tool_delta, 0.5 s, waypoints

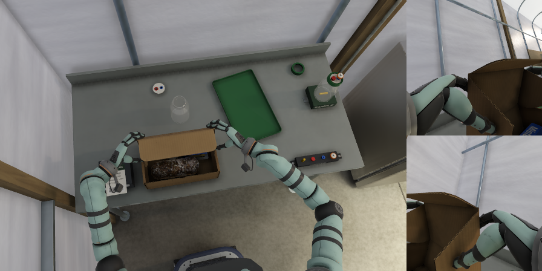R 76 1070 390, -83 55 9, -30 -59 75, 75, tips 14 -4 105, 18 84 105, 3 83 105. L -177 1068 345, 75 55 36, -3 58 -81, 76, tips 14 5 105, 18 -84 105, 4 -83 105. Base. Camera 1283, 3 94 35, 100 -4 0

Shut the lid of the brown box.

R499447512484495476499t500499500i500498500m500500500 L498553512517496524499t500499500i500501500m500500500 B500500500
